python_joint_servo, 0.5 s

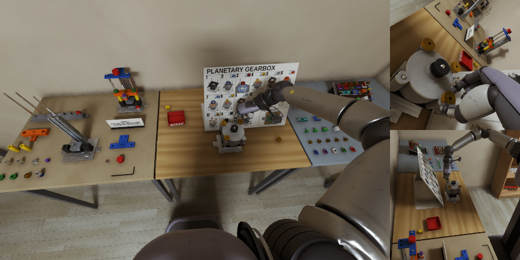R joints 110 58 46 83 145 51 102, 511 -233 128, 0 -1 -100, 26 96 -1, 10, tips 13 23 104, 13 56 106, 5 36 58, -8 34 52. Torso joints 809. Base. Camera 121 -7 669, 55 -4 -83, -7 -100 0
arm.servo_j([1.919, 1.008, 0.810, 1.454, 2.523, 0.884, 1.772])
arm.gripper.move(0.010)
arm.move_thumb(0.013, 0.023, 0.104)
arm.move_index(0.013, 0.056, 0.106)
arm.move_middle(0.005, 0.036, 0.058)
arm.move_ring(-0.008, 0.034, 0.052)
torso.move(0.809)
base.move(0.000, 0.000, 0.000)

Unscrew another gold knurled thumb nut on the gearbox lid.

arm.servo_j([1.676, 0.564, 0.948, 0.833, 2.435, 1.733, 0.662])
arm.gripper.move(0.000)
arm.move_thumb(0.013, 0.033, 0.102)
arm.move_index(0.015, 0.044, 0.102)
arm.move_middle(0.005, 0.036, 0.054)
arm.move_ring(-0.008, 0.034, 0.048)
